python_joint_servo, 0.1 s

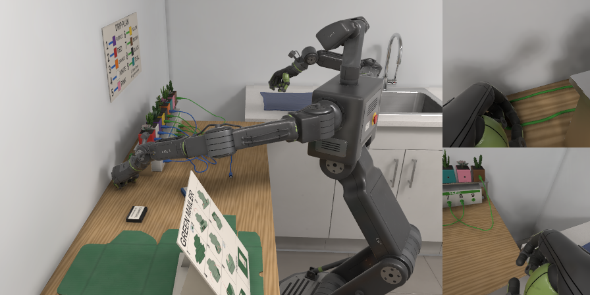R joints 70 86 -52 127 79 -66 68, 434 -298 195, 11 41 -90, 96 -27 0, 9, tips 17 30 106, 18 64 108, 7 44 74, -10 40 66, -21 39 60. L joints 84 51 -107 51 94 -27 48, 674 455 -3, 24 -35 -90, -82 -58 0, 0, tips 18 -38 107, 19 -51 108, 7 -44 70, -10 -40 62, -21 -39 56. Torso joints 433. Base. Camera -369 1417 764, 49 -77 -41, -84 -54 -1
right.servo_j([1.215, 1.498, -0.913, 2.210, 1.374, -1.154, 1.182])
right.gripper.move(0.009)
right.move_thumb(0.017, 0.030, 0.106)
right.move_index(0.018, 0.064, 0.108)
right.move_middle(0.007, 0.044, 0.074)
right.move_ring(-0.010, 0.040, 0.066)
right.move_little(-0.021, 0.039, 0.060)
left.servo_j([1.462, 0.883, -1.866, 0.891, 1.642, -0.474, 0.835])
left.gripper.move(0.000)
left.move_thumb(0.018, -0.038, 0.107)
left.move_index(0.019, -0.051, 0.108)
left.move_middle(0.007, -0.044, 0.070)
left.move_ring(-0.010, -0.040, 0.062)
left.move_little(-0.021, -0.039, 0.056)
torso.move(0.433)
base.move(0.000, 0.000, 0.000)

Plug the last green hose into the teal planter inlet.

right.servo_j([1.216, 1.501, -0.912, 2.213, 1.375, -1.153, 1.184])
right.gripper.move(0.010)
right.move_ring(-0.010, 0.041, 0.065)
left.servo_j([1.472, 0.938, -1.843, 0.922, 1.657, -0.493, 0.789])
left.move_thumb(0.019, -0.048, 0.102)
left.move_index(0.021, -0.041, 0.102)
left.move_middle(0.007, -0.044, 0.067)
left.move_ring(-0.010, -0.040, 0.059)
left.move_little(-0.020, -0.040, 0.054)
